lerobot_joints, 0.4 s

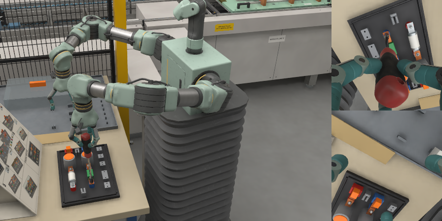R joints 101 49 -102 103 -116 102 31, 497 -274 1030, 0 0 -100, -98 18 0, 104, tips 0 -60 147, 51 30 147, -52 30 147. L joints 115 23 -112 95 -96 92 38, 508 99 1094, 0 0 -100, 100 1 0, 24, tips 0 23 144, 18 -5 144, -15 -11 144. Torso joints 424. Base. Camera 777 1275 2027, -37 -75 -56, -90 43 3
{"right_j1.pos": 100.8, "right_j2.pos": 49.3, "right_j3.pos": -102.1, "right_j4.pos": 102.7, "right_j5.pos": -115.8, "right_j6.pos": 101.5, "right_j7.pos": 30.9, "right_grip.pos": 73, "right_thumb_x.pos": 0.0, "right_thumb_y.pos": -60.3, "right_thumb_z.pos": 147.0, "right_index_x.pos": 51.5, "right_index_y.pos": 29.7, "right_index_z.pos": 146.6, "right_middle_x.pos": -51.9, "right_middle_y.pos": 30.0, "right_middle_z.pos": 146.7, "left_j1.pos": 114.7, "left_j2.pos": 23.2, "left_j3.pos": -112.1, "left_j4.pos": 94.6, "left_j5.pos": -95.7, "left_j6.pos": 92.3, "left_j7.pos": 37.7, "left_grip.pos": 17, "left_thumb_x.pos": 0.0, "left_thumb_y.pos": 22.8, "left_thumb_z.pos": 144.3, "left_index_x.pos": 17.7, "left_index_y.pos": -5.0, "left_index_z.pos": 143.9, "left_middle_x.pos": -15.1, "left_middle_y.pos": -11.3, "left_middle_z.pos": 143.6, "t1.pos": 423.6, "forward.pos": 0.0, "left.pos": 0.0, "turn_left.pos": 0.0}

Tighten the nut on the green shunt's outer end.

{"right_j1.pos": 100.8, "right_j2.pos": 49.3, "right_j3.pos": -102.1, "right_j4.pos": 102.6, "right_j5.pos": -115.8, "right_j6.pos": 101.5, "right_j7.pos": 30.9, "right_grip.pos": 73, "right_thumb_x.pos": 0.0, "right_thumb_y.pos": -60.5, "right_thumb_z.pos": 147.0, "right_index_x.pos": 51.8, "right_index_y.pos": 29.8, "right_index_z.pos": 146.6, "right_middle_x.pos": -51.6, "right_middle_y.pos": 29.5, "right_middle_z.pos": 146.5, "left_j1.pos": 115.3, "left_j2.pos": 23.1, "left_j3.pos": -113.4, "left_j4.pos": 94.9, "left_j5.pos": -94.5, "left_j6.pos": 90.7, "left_j7.pos": -29.1, "left_grip.pos": 7, "left_thumb_x.pos": -1.0, "left_thumb_y.pos": 1.7, "left_thumb_z.pos": 133.3, "left_index_x.pos": 7.7, "left_index_y.pos": 1.0, "left_index_z.pos": 138.8, "left_middle_x.pos": 1.9, "left_middle_y.pos": 11.6, "left_middle_z.pos": 128.6, "t1.pos": 423.5, "forward.pos": 0.0, "left.pos": 0.0, "turn_left.pos": 0.0}
